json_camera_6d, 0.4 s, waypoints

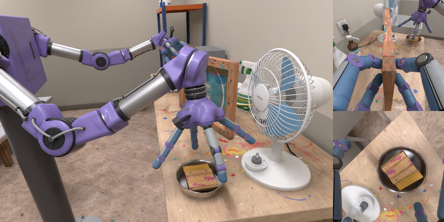R 115 136 601, 19 96 20, -17 -17 97, 195, tips 0 -110 179, 145 0 158, 0 109 179, -146 0 157. L 81 -282 1113, 41 63 -66, -58 -37 -72, 32, tips 0 26 176, 26 0 176, 1 -26 176, -25 2 176. Camera 485, -6 -91 -40
{"right": {"position": [0.115, 0.136, 0.601], "rotation": [-0.968, 0.214, -0.128, -0.166, -0.171, 0.971], "gripper": 0.195, "thumb": [0.000, -0.110, 0.179], "index": [0.145, 0.000, 0.158], "middle": [0.000, 0.109, 0.179], "ring": [-0.146, 0.000, 0.157]}, "left": {"position": [0.081, -0.282, 1.113], "rotation": [0.702, -0.678, -0.216, -0.582, -0.373, -0.722], "gripper": 0.032, "thumb": [0.000, 0.026, 0.176], "index": [0.026, 0.000, 0.176], "middle": [0.001, -0.026, 0.176], "ring": [-0.025, 0.002, 0.176]}}

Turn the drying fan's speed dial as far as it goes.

{"right": {"position": [0.115, 0.136, 0.601], "rotation": [-0.968, 0.214, -0.128, -0.166, -0.171, 0.971], "gripper": 0.195, "thumb": [0.000, -0.111, 0.179], "index": [0.146, 0.000, 0.158], "middle": [0.000, 0.110, 0.179], "ring": [-0.146, 0.000, 0.158]}, "left": {"position": [0.080, -0.281, 1.114], "rotation": [0.702, -0.678, -0.217, -0.583, -0.372, -0.722], "gripper": 0.043, "thumb": [0.000, 0.034, 0.177], "index": [0.034, 0.000, 0.177], "middle": [0.001, -0.034, 0.177], "ring": [-0.033, 0.001, 0.177]}}
